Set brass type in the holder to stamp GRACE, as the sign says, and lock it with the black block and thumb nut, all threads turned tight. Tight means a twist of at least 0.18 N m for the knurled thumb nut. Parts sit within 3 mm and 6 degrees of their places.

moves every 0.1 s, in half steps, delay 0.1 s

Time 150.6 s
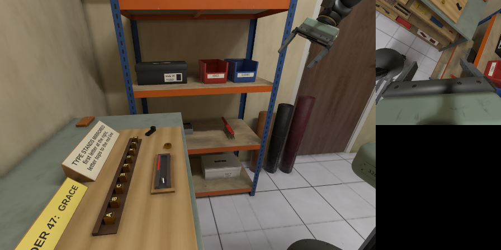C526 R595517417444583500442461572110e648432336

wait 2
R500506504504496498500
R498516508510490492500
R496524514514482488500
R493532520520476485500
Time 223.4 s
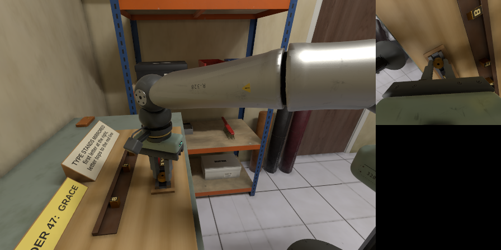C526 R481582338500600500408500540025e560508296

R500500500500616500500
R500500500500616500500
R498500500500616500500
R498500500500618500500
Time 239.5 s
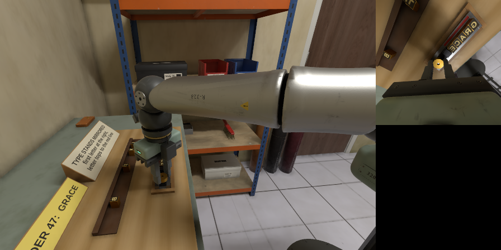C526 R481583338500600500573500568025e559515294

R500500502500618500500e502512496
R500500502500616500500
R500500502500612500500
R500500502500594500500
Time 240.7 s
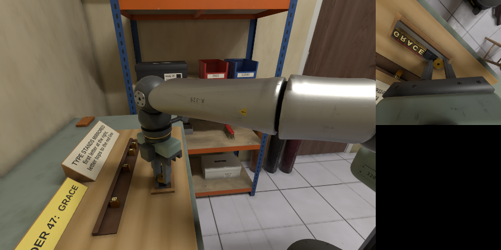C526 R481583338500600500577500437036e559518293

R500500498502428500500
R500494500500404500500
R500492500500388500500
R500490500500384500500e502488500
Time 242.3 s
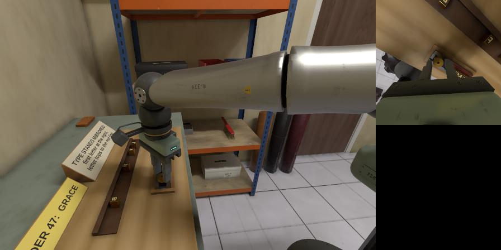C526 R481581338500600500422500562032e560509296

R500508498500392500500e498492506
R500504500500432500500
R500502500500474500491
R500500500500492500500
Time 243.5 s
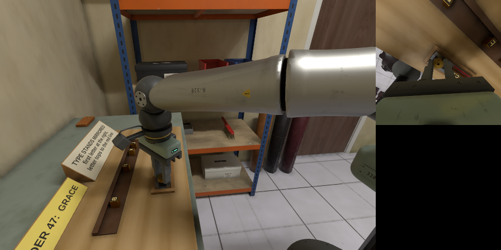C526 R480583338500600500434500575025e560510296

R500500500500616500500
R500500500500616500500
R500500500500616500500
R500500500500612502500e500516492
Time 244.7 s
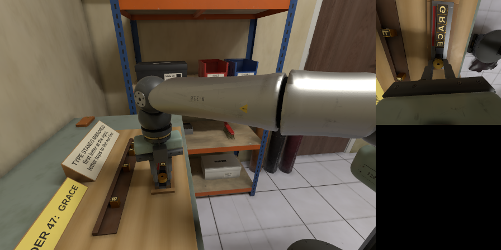C526 R480583338500600500597500523025e559517294

hold
hold
R500500500500520500500
R500500500500536500500
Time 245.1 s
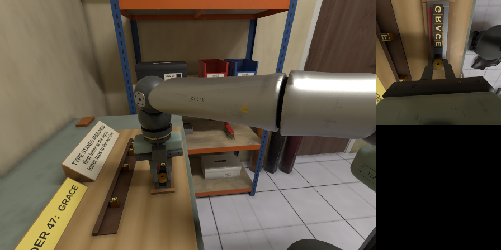C526 R480583338500600500598500518026e559517294

R500500500500536500500
R500500500500528500500
R500500500500516500500
hold
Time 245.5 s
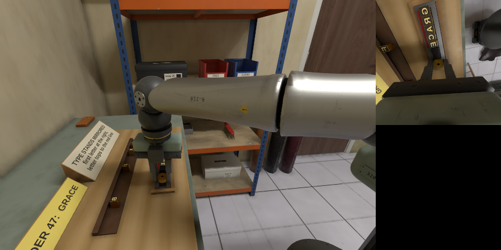C526 R480583338500600500600500495027e559517294

hold
R500500500500518500500e500508498
R500500500500534500500
R500500500500534500500
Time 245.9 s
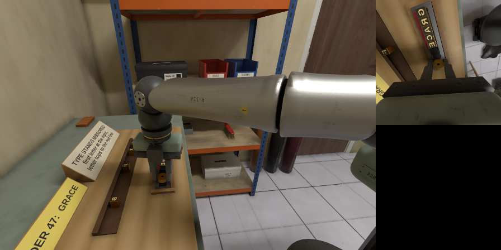C526 R480583338500600500599500488027e559518293

R500500500500526500500
R500500500500514500500
hold
R500500500500502500500
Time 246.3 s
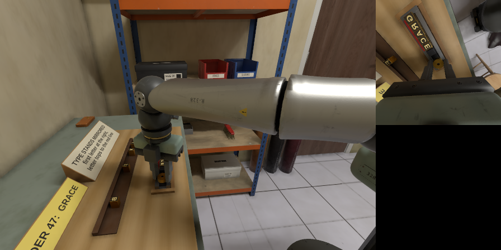C526 R480583338500600500595500469027e559518293

hold
hold
R500500500500518500500
R500500500500534500500
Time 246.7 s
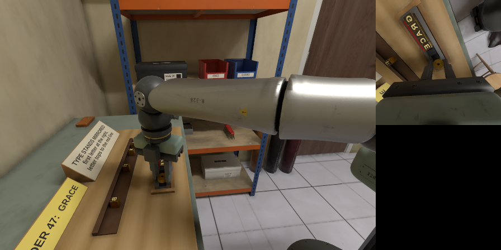C526 R480583338500600500595500469027e559518293

R500500500500532500500
R500500500500524500500
R500500500500514500500
hold
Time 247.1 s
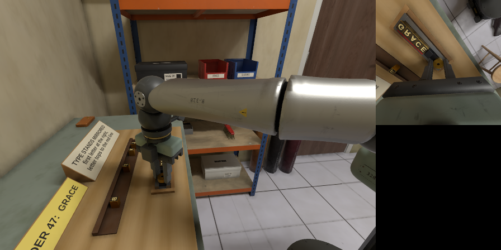C526 R480583338500600500586500449026e559518293

hold
R500500502500520500500
R500500502500536500500
R500500500500536500500
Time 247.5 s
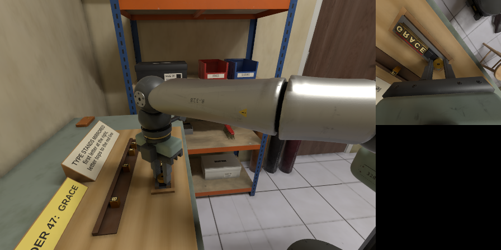C526 R480583338500600500582500443026e559518293

R500500500500526500500
R500500500500516500500
hold
hold
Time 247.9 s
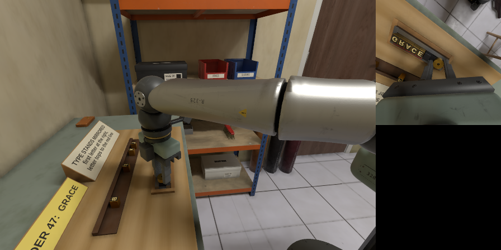C526 R481583338500600500570500428027e559519293

R500500500500500502510
R500500500500500502506
hold
hold
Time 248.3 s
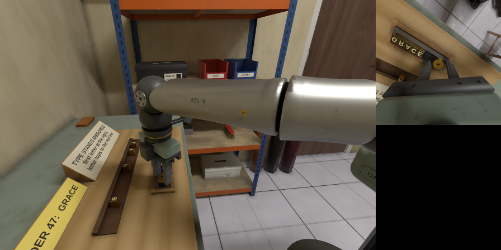C526 R481583338499600500570500428036e559518293

R500498500
R500484500
R500466500
R504454500500492502500e506482494
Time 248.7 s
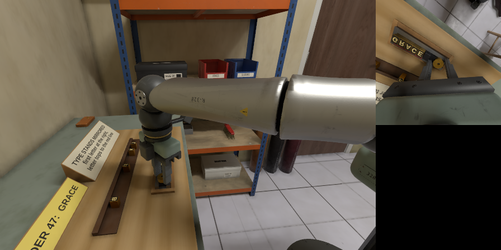C526 R480582338500600500569500428033e559518293

R508452502500482508503
R514458506501462518500
R520468511503442526504
R524476513507430532500e535466453
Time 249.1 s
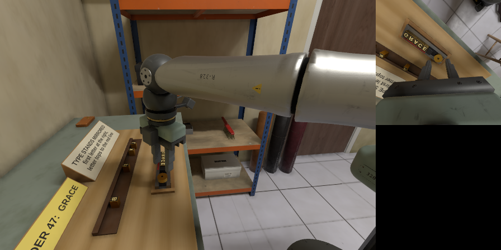C526 R482572339492600500580506440036e562512289

R526482515513424536503
R528486515519424537500
R528488513523426537503e535472465
R528490513529426537500e531486467
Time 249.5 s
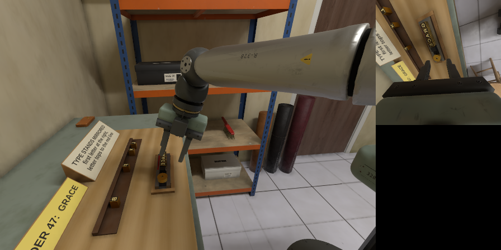C526 R488567342467594497594533491041e571504279

R528492513535428537503e525496471
R528492513539432539500e521506473
R526494515543436539500e513522476
R524494513545442537500e507538478
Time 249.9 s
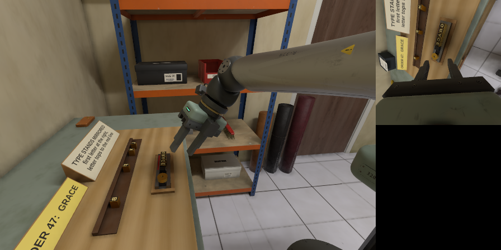C526 R494565344443582494570552549047e576502273

R522494513543448535503e501548482
R518496509535462527500
R512498506523476519500
R506498502512486508500
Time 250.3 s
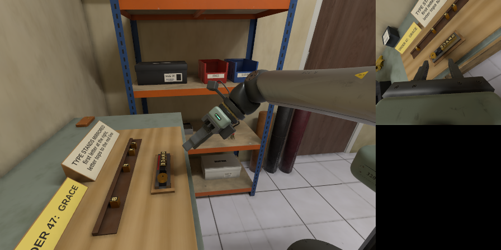C526 R499564347426567493532544584050e577511269

R502500502504496502500
hold
hold
hold
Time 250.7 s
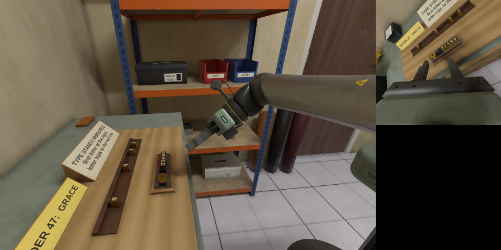C526 R500564347424564492525541588050e577513268

hold
hold
hold
hold
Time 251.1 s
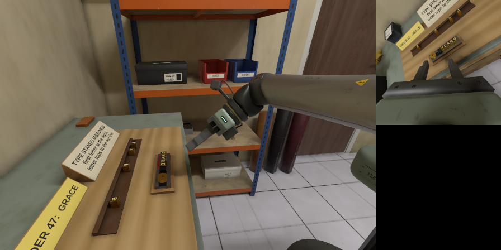C526 R500564347424564492525541588050e577513268

hold
hold
hold
hold
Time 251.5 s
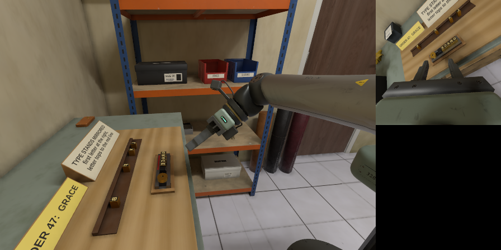C526 R500564347424564492525541588050e577513268

done
